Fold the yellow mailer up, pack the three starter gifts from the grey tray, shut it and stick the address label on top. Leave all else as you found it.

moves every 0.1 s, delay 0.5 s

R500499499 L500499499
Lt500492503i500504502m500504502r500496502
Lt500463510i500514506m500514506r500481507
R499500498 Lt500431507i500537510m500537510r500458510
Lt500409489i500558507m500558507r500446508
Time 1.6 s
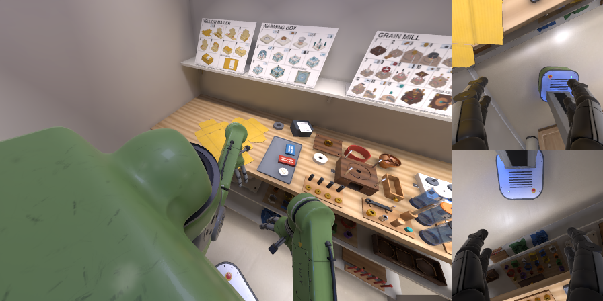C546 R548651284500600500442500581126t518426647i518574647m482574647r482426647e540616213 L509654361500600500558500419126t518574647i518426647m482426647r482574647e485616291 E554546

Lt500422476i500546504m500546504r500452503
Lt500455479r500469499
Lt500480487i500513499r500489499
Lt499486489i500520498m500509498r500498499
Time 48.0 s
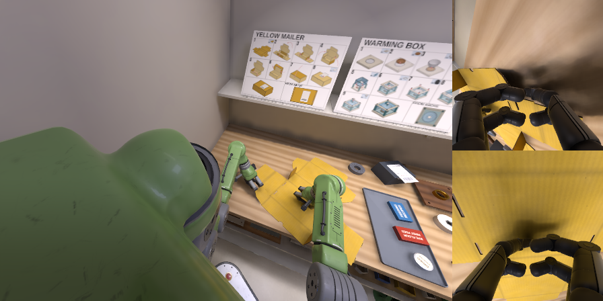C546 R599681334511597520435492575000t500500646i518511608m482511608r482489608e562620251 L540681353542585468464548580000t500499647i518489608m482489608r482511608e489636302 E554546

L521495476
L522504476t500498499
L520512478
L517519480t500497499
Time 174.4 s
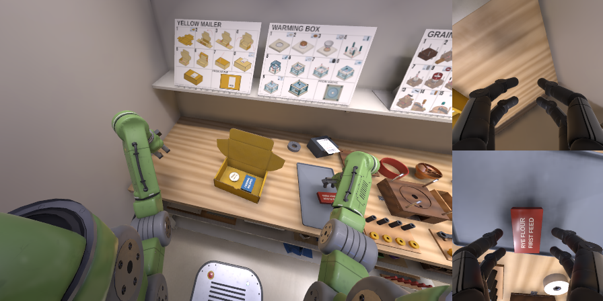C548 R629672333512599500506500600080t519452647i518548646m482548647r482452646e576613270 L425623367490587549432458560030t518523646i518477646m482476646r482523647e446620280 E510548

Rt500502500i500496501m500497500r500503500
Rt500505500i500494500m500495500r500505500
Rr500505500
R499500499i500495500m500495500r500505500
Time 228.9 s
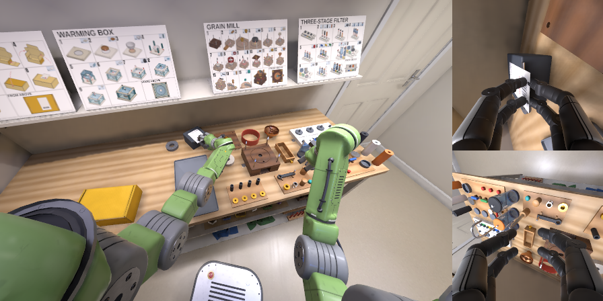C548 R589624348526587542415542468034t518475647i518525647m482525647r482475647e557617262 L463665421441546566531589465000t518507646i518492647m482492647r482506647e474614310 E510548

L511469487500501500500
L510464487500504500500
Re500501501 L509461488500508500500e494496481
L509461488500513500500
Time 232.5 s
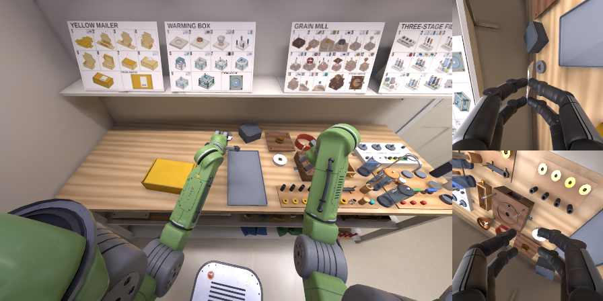C548 R589624348526587542415542468034t518475647i518525647m482525647r482475647e558617262 L496624381516547587492588454000t518507646i518494646m482493646r482506646e457621260 E510548

B491514520
hold
hold
hold
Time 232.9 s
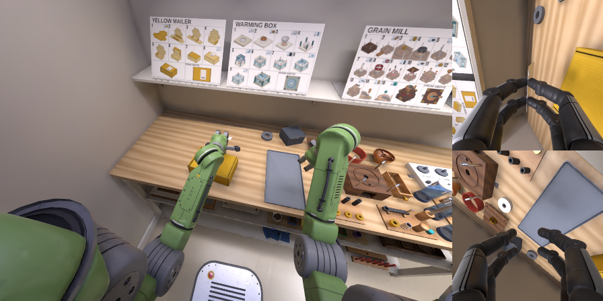C548 R590624349527587542415542468034t518475647i518525647m482525647r482475647e559618264 L497624382516547587492588454000t518507646i518493647m482493646r482506646e459621261 E510548

hold
hold
hold
hold
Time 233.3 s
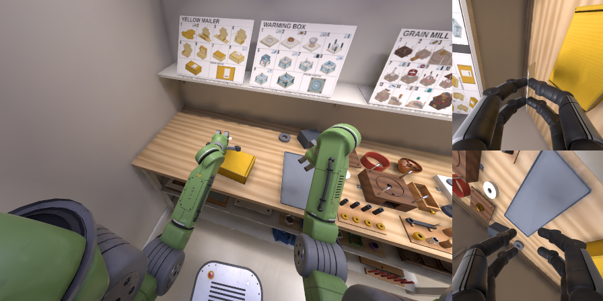C548 R591624349527587542415542468034t518475647i518525647m482525647r482475647e560618264 L497624382516547587492588454000t518507646i518493647m482493646r482506646e459621262 E510548

hold
hold
hold
R485505507499503507500 L502504497500502500500
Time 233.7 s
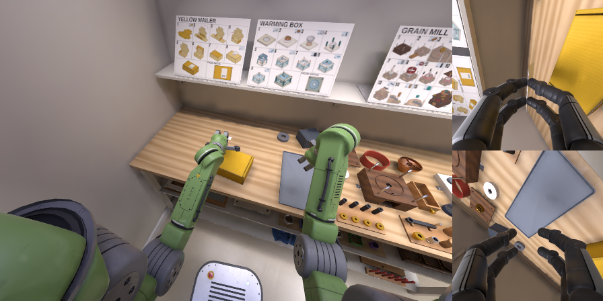C548 R589624348526587542415541468034t518475647i518525647m482525647r482475647e557617263 L496624382515547587491588454000t518507646i518493647m482493646r482506646e456621260 E510548

R470509514497506514500 L503508494500504500500
R464512517496507516500 L504510494500505500500
R464512518496507516500 L505511494500505500500
R464513518496507516500 L505511494500505500500
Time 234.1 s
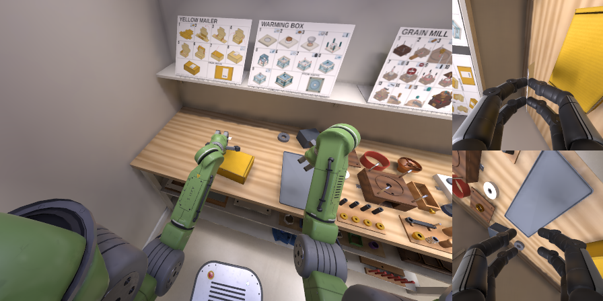C548 R589624349526587542415542468034t518475647i518525647m482525647r482475647e558618264 L496624382516547587492588454000t518507646i518493647m482493646r482506646e457621261 E510548

R465512518496507517500 L506510494500505499500
R465512518496507517500 L506510494500504499500
R465512518496507516500 L505511494500504500500
R465512517495507516500 L505510494500505500500
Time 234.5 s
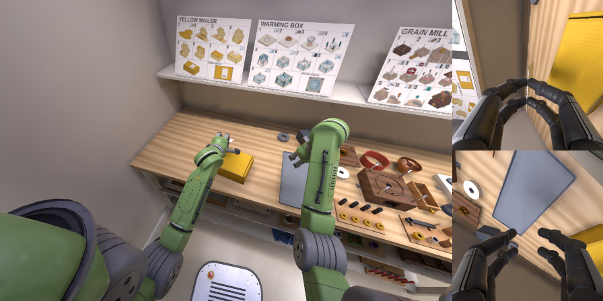C548 R579628354515591537408527473034t518475647i518525647m482525647r482475647e557613267 L498627380519547586489588454000t518507646i518493647m482493646r482506646e456622259 E510548

R465513517494507516500 L505510494500505500500
R464513518494507516500 L505510495501505500500
R465513518493507515500 L505511495500505500500
R465513518493508515500 L505510494500505500500
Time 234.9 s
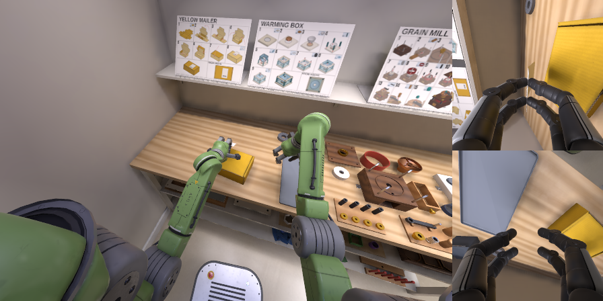C548 R564634362496595530402502482034t518475647i518525647m482525647r482475647e556608274 L500632378525547585487588455000t518507646i518493647m482493646r482506646e455623257 E510548

R465513518493508515500 L506510494500505500500
R465513518493507515500 L506510494500505500500
R467512517493506514500 L505511494500505500500
R476507512496504509500 L504515497
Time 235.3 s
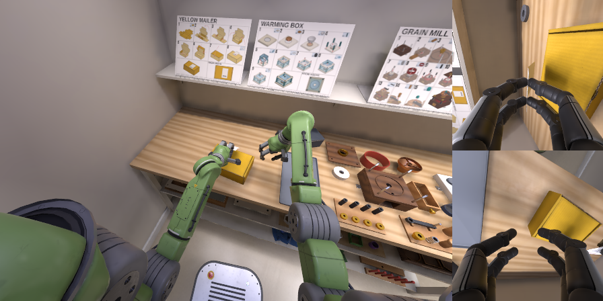C548 R546640370475594522403476496034t518475647i518525647m482525647r482475647e555603284 L503637376532547583483588457000t518507646i518493647m482493646r482506646e454625254 E510548

R486502507 L502518500
R491499504 L501517498498500501500
R491499503 L499515496495500502500
R491499503 L498513495492500503500
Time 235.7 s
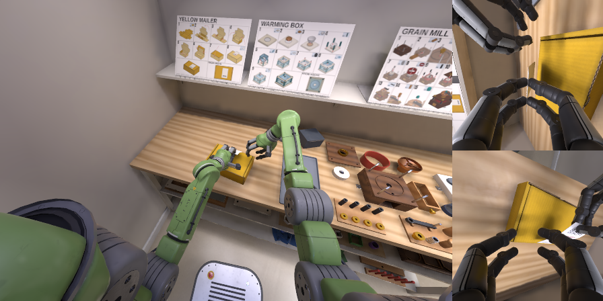C548 R532645377459590515410458508034t518475647i518525647m482525647r482475647e553601292 L505641374537547580480588457000t518507646i518493647m482493646r482506646e453626253 E510548

R491499503500500500500 L498512495491500504500
R492500504 L498511495491500505500
R490501504 L498510495491500505500
R482507507 L499507496494500503500
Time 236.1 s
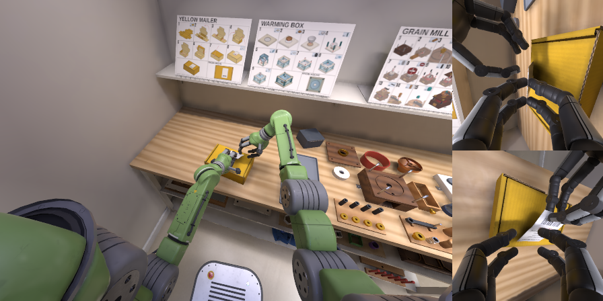C548 R525647381453587513414452513034t518475647i518525647m482525647r482475647e552599296 L507648373538548579479588457000t518507646i518493647m482493646r482506646e453627252 E510548

R475513511
R476516510 L500499499
R481516508
R490516504
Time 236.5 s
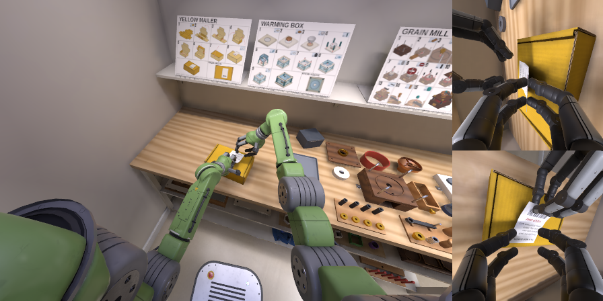C548 R521647383453587513414452513034t518475647i518525647m482525647r482475647e550598298 L506654372535559572474580447000t518507646i518493647m482493646r482506646e454626255 E510548

R497515500
R501514498
R501515498
R501514499497500502500e502501508 Le500499501
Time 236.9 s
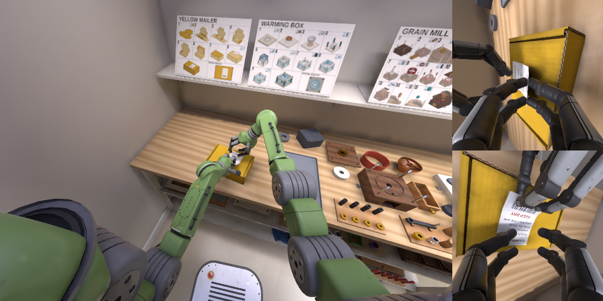C548 R511653388453587512414452513034t518475647i518525647m482525647r482475647e545597303 L505656371534564569472577443000t518507646i518493647m482493646r482506646e455625256 E510548

R500512499494500503500t500492503e503495514 Le500498501
R499510499494500503500t500490504r500495502
Rt500488504
Rt499487504r500491503
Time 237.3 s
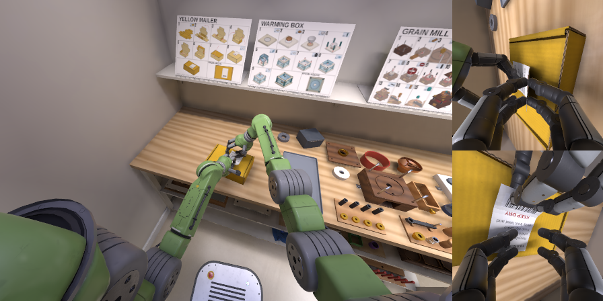C548 R509658389453587513414451513030t519479645i518525647m482525647r482475647e545598304 L505657371534564569472577443000t518507646i518493647m482492646r482506646e455625256 E510548

R498510496500500500500t499486504r500490503
Rt499485504r500489503
Rt499484504r500488503
Rt499483504r500488503 L500500500
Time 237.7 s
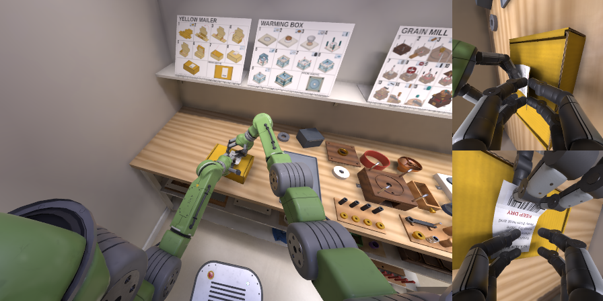C548 R510658391450586508415450516027t519482644i518525647m482525647r482481645e545595309 L505655371534564569472577443000t518507646i518493647m482492646r482506646e455624257 E510548

Rr500487503
Rt498483504r500487504
Rt498482504
Rr500487504 Li500503499m500503499
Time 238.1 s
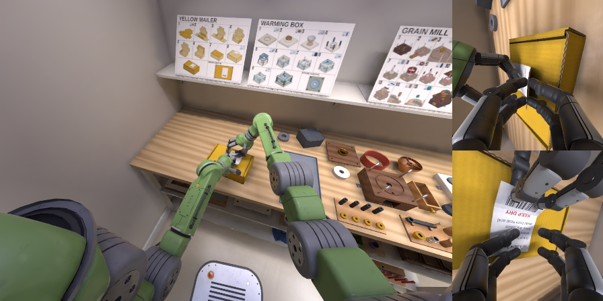C548 R509658391450586508415450516029t519480645i518525647m482525647r482480645e545595309 L505656371534564569472577443000t518507646i518493647m482492646r482506646e455624257 E510548

Rt498482504r500487503 Lt500499499i500501499m500501499r500498499
R501513496r500486503 Lt500501500i500499500m500499500r500501500
Rt499482503
Rt499481503 Lt500502500i500498500m500498500r500502500
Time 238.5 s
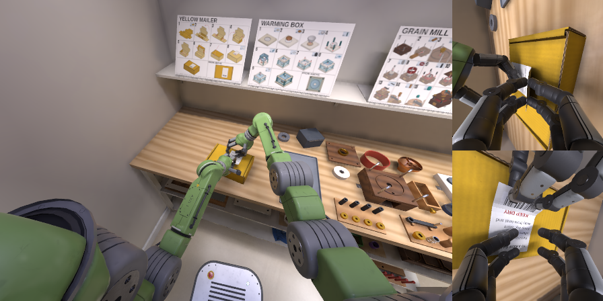C548 R509658391450586508415450516031t519478646i518525647m482525647r482478646e545594309 L506656372534564569472577443000t518507646i518493647m482492647r482506646e455624258 E510548

Lt500502500i500497500m500497500r500502500
Rr500486503 Lt500504500i500494500m500495500r500505500
Lt500506499i500493500m500495500r500507499
Rr500485502 Lt500506499i500495500m500496500r500507499
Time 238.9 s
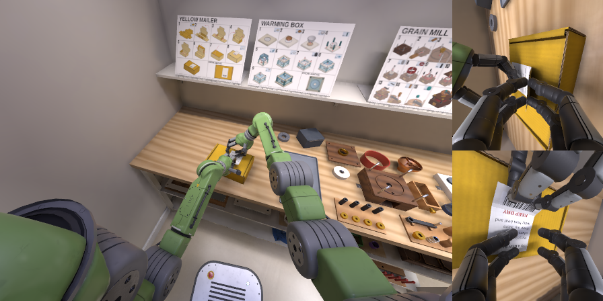C548 R509658391450586508415450516032t518477646i518525647m482525647r482477647e545594309 L506656372534564569472577443000t518508646i518493647m482492646r482507646e455624258 E510548

Rt499482502 L500500500t500505500r500506499
hold
Rr500485502 Lt500499500i500503499m500503499r500498499
Rt499483503 Lt500497499i500506498m500505498r500493498
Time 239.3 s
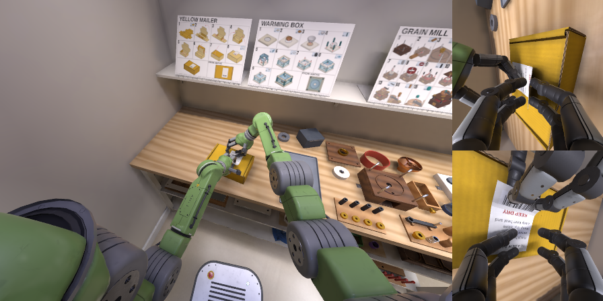C548 R509657391450586509415450516033t518476646i518525647m482525647r482476647e546594310 L506656372534564569472577443005t518511647i518490647m482489646r482510647e455624258 E510548

Rr500484503 Lt500496499
Li500503499
Lr500497500
Rt499484503 L498499496495500502500t500501500r500501500
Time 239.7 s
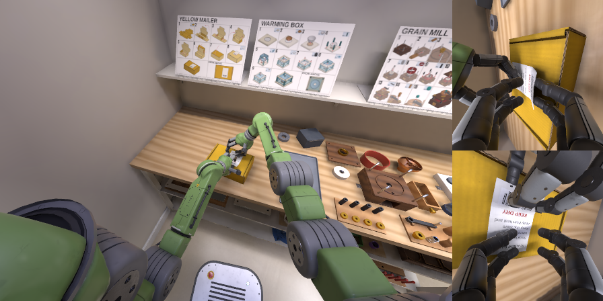C548 R509658391450586509415449516033t518476646i518525647m482525647r482476646e546594310 L506656372534564569472577443017t518518646i518485647m482485646r482518646e455624258 E510548

L496499492490500505500i500499500m500499500r500502500
L494498488488500507500t500501499i500498500m500497500r500502499
Rr500483503 L492498484487500507500t500502499i500496500r500502499
Rt499485503 L491497481487500506500t500503500m500496501r500503499e503495506
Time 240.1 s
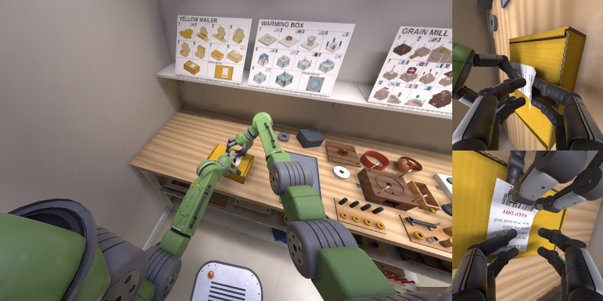C548 R509657391450586509415449516033t518476646i518525647m482525647r482476646e546594310 L506656372534564569472577443009t518515646i518490645m482490645r482513645e455624258 E510548

Rt500486503e501507499 L491498482488500506500t500503500i500492501m500493501r500504500e503500507
L490498480490500505500t500502501m500493502r500504501
L489496477492500504500i500494501m500494501
Rt501488503 L491497482495500502500
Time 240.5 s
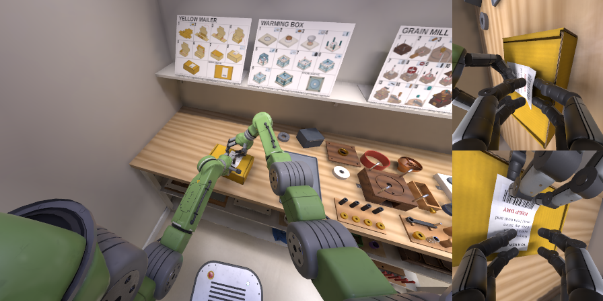C548 R509657390450586508415450516034t518475646i518525647m482525647r482476646e545594309 L504657369530573562468569435011t518517646i518490645m482489645r482516647e456621260 E510548

L496498492497500501500i500498501r500501500
hold
Rt501489503
Lm500499500
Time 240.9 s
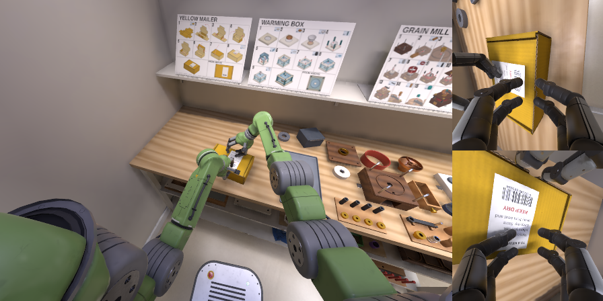C548 R509656391451586509415450516035t518474646i518525647m482525647r482475647e546594309 L499655359523585548463553424022t518520646i518482646m482482646r482519646e456618259 E510548

hold
Rt501490502 L501501500
hold
L501501500
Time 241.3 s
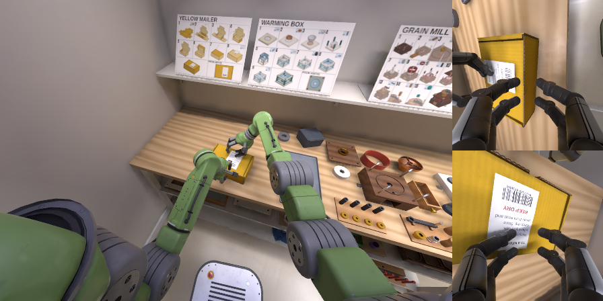C548 R509656391451586509415450516034t518475646i518525647m482525647r482475647e546594310 L498654356522586545462550422025t518521647i518480647m482480646r482520646e456618259 E510548

hold
Rt502490502r500483503
hold
R500511495t502491502 L496498502
R500504494 L486492506
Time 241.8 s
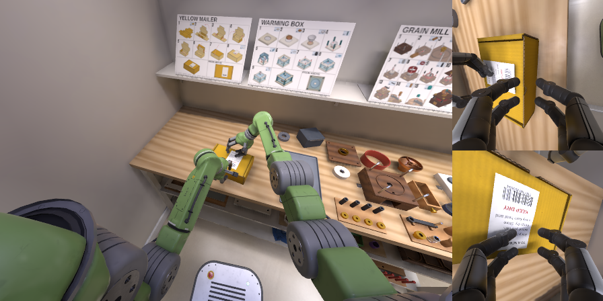C548 R509657391451586509415450515034t518475646i518525647m482525647r482475647e546594309 L498654356522587545462550422025t518521647i518479647m482479646r482521646e456618259 E510548

R499496493499500500500e500507494 L477488509
R499491493500500500500t500493502 L473486510
R498489490501500500500r500492501 L473486510
R494491484501500500500t499509498i500494498m500494498r500513497 L475487513
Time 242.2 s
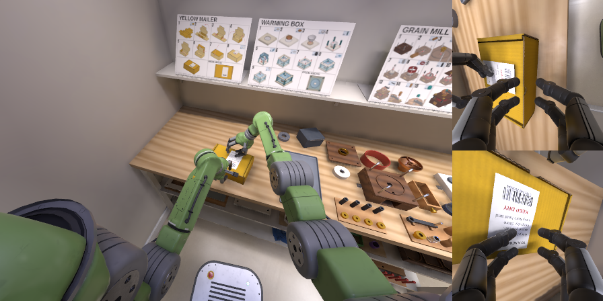C548 R509656391451586509415450516034t519475646i518525647m482525647r482475647e545594309 L497654356522587545462550422025t518521647i518479647m482479646r482521646e456618259 E510548

R491495479502500499500t499517495i500485495m500485495r500529492 L476488517
R490497477t499523492i500475490m500475490r500537487 L477489519
R490499477502500499500t499500500i500506502m500506502r500499500 L477491520
R489499477r500488504 L477491520
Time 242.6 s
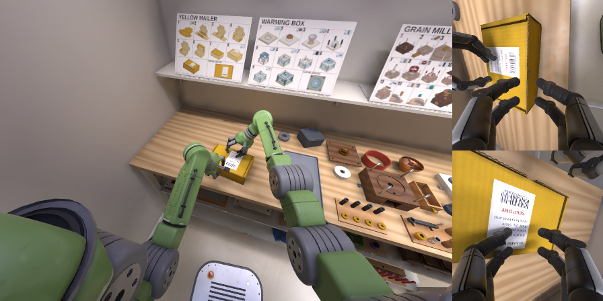C548 R509654388451587509415450516042t520467648i518525647m482525647r482462649e545595306 L488650359522587545462550422025t518521647i518479647m482479646r482521646e455616259 E510548

R491503480501499500500 L481492517
R495510488501499500500t500496501 L490495508
R499517495
R501520498501500499500i500501500
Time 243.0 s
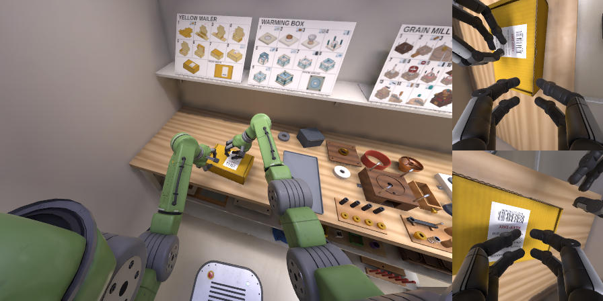C548 R505652381452587512414451515006t519486643i518508641m482508640r482492641e544601298 L478645367522587545462550422025t518521647i518479647m482479646r482521646e455614265 E510548

R501517499500500500500
R501512499495500503500
R500510500492500504500t500494503
R499509500494500502500t500492503r500495502
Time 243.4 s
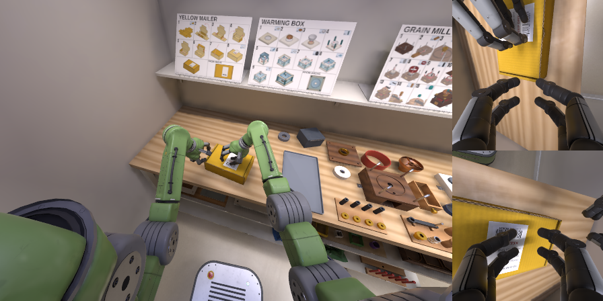C548 R502655374453587514414451513034t518475646i518525647m482525647r482476647e543607289 L471643373522587545462550422025t518521647i518479647m482479646r482521646e454612272 E510548

Rt500491503r500493503
Rt500490503r500491503
Rt500489504r500490504
Rt500488504r500489504
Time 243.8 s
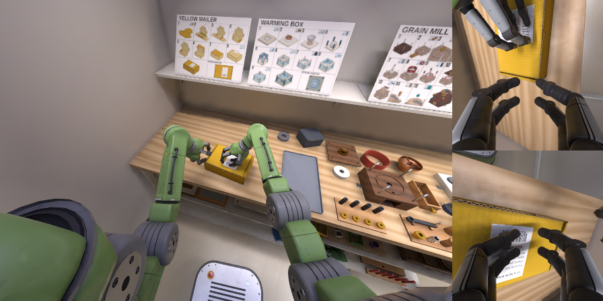C548 R502658376451587511415450515029t518481644i518525647m482525647r482480645e542608292 L471642374522587545462550422025t518521647i518479647m482479646r482521646e454612273 E510548

R499509498t500487503r500488503 Lt500502500i500498500m500499500r500502500
R499498498t500480502i500506500m500506500r500481502 L499500501t500507500i500493500m500493500r500507500
R500485498t500477502i500507500m500508500r500478502 L497499501t500512500i500488500m500489500r500512500
R509477496500501499500t501479501r500479501 L497498500e499504501
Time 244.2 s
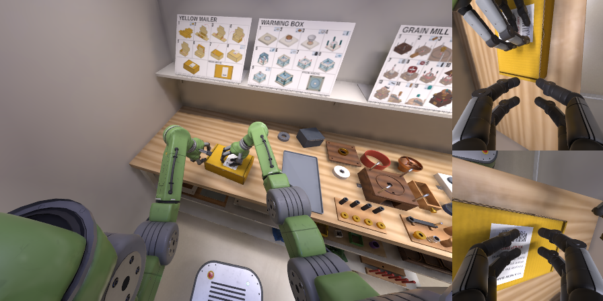C548 R502658376451587509415450516030t518480645i518525647m482525647r482480645e543606294 L471642374522587545462550422025t518521647i518479647m482479646r482521646e454612273 E510548

R520476492501503496500t500492500r500494500 L498497498e499505501
R534482487502505492500t500507499m500501500r500506499 L498496496e499505502
R545488485504506489500t500511499r500510499 L497496497e499504502
R551493483504507488500t500510499 L497498498e499504503
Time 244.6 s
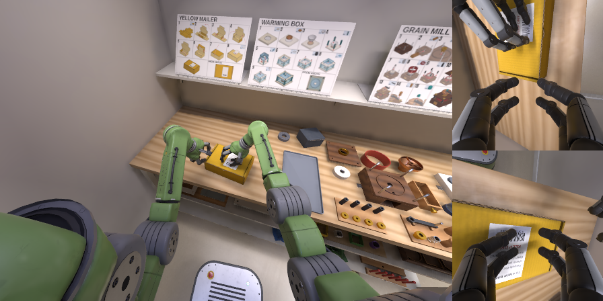C548 R502656375451587508415450516042t518470647i518528647m482528647r482471647e543605294 L471643374522587545462550422033t518525647i518476647m482476646r482524646e454612272 E510548

R552494484503507487500e507503488 L497499499e499505504
R552495485503507487500e505500493 L497499500e499505504
R551495485503507487500 L497498500
R551495484504508487500 L497498499
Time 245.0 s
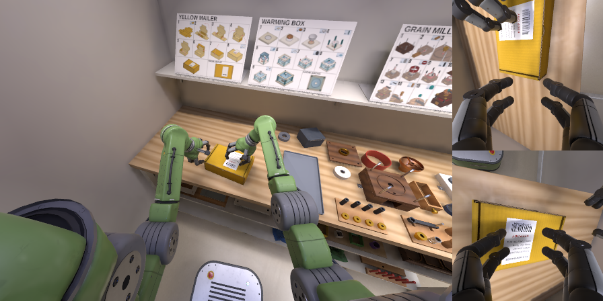C548 R513648371459590513412457520056t518460647i518532647m482533647r482462647e545603289 L470641373522587545462550422049t518533647i518467647m482468646r482533647e454614272 E510548

R552494483504508486500 L497498498
R552494483503507486500 L497498498
R551495484503507487500 L497498499
R551495485503508487500 L497498500
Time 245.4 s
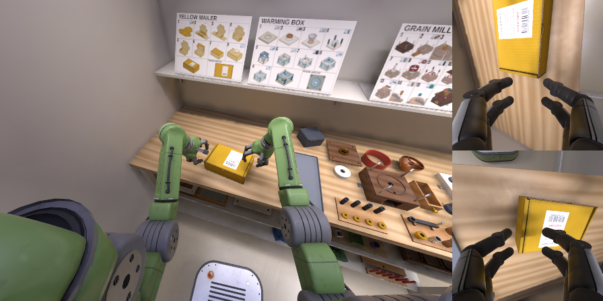C548 R535645366477595521408472527049t519467647i518532647m482533647r482467647e549605279 L468640373522587545462550422049t518533647i518467647m482468646r482533647e453615273 E510548

R550495485503508487500 L497498499
R535496489502505490500 L498499499
R515498495
hold
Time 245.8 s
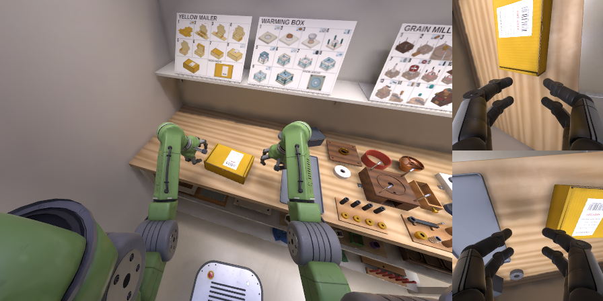C548 R557643359498596528408488536049t519467647i518532647m482533647r482467647e553608270 L467640373522587545462550422049t518533647i518467647m482468646r482533647e453615274 E510548

hold
R500500499
hold
L500499498
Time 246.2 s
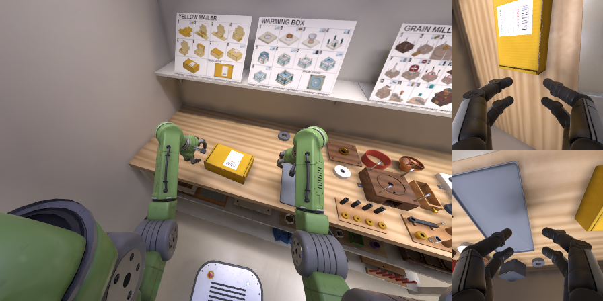C548 R574641355514594531410499544049t519467647i518532647m482533647r482467647e555611265 L466639373522587545462550422049t518533647i518467647m482468646r482533647e453614274 E510548

R501500499 L499498497
hold
R501500499 L500499499
hold
hold
